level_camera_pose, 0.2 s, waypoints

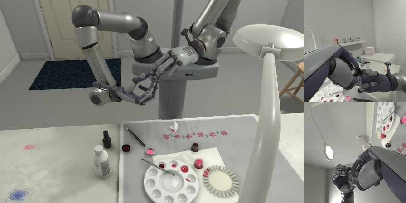R 2 404 664, 70 -70 14, 53 38 -76, 21, tips 16 33 136, 24 70 138, 6 70 138, -11 28 70. L 21 386 669, -69 71 -13, 36 50 79, 24, tips 17 -31 136, 24 -72 137, 5 -72 138, -11 -28 75. Camera 1372, 1 60 80, 100 -1 0
R501601416570430514553538424021t500500500i500500500m500500500r500500500 L505597417431571487536550579024t500500500i500500500m500500500r500500500

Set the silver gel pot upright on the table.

R501601416570430514553538424006t503538483i498478492m500479489 L505597417431571487536550579009t502474490i499513496m500515494r500500497
